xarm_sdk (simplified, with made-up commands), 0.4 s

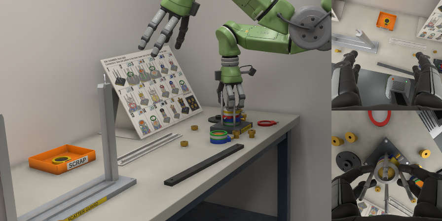R 506 -136 75, 0 0 -100, -71 70 0, 47, tips 18 -33 132, 18 31 131, -18 30 131, -18 -31 131. L 469 321 348, 47 8 -88, 17 -98 0, 126, tips 18 74 147, 18 -74 147, -18 -74 147, -18 74 147. Base. Camera -234 1352 478, 55 -80 -23, -83 -55 -5
right.set_servo_cartesian([506.1, -136.0, 75.2, -179.9, 0.2, -134.8])
right.set_gripper_position(319)
right.move_thumb(18.4, -32.8, 131.6)
right.move_index(18.4, 30.6, 131.1)
right.move_middle(-18.4, 30.3, 131.0)
right.move_ring(-18.4, -31.1, 130.9)
left.set_servo_cartesian([468.9, 321.0, 348.2, 179.9, -28.2, 10.0])
left.set_gripper_position(850)
left.move_thumb(18.4, 73.9, 146.6)
left.move_index(18.4, -74.1, 146.6)
left.move_middle(-18.4, -74.1, 146.6)
left.move_ring(-18.4, 74.0, 146.6)
base.move(0.0, 0.0, 0.0)

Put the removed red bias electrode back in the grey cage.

right.set_servo_cartesian([505.3, -136.2, 105.7, -179.9, 0.2, -134.8])
right.set_gripper_position(356)
right.move_thumb(18.4, -34.8, 133.5)
right.move_index(18.4, 34.2, 133.0)
right.move_middle(-18.4, 33.9, 133.0)
right.move_ring(-18.4, -33.8, 132.9)
left.set_servo_cartesian([468.9, 321.2, 348.1, 179.9, -28.2, 10.0])
left.move_thumb(18.4, 74.0, 146.6)
left.move_ring(-18.4, 74.1, 146.5)
base.move(0.0, -0.1, 0.0)
